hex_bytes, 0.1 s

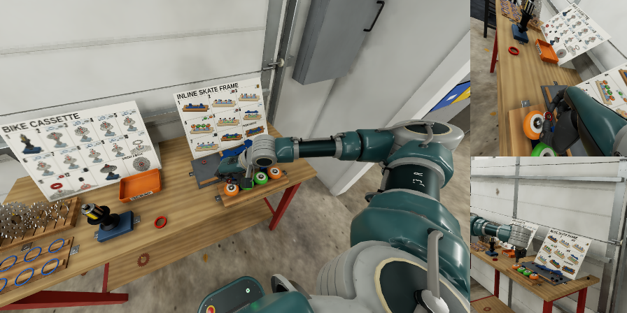R -24 509 326, -1 100 0, -94 -1 34, 8, tips 18 30 106, 18 63 108, 7 45 65, -10 41 58, -21 41 52. Base. Head -23 48. Camera 576, 0 74 67, 100 0 0

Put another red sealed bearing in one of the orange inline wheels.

8097E68237F97FB7F0F55800800800800800800800800800800800800800800800800800800800800
